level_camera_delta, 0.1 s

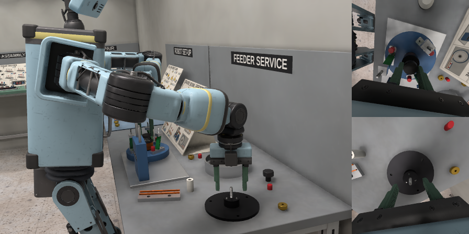R 129 425 855, -1 100 -1, 99 1 -12, 64. L -146 381 1276, 0 100 0, 96 0 27, 35. Base. Camera 494, -2 24 97, 100 6 0

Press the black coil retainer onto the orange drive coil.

R500500500 L500505500500500500490
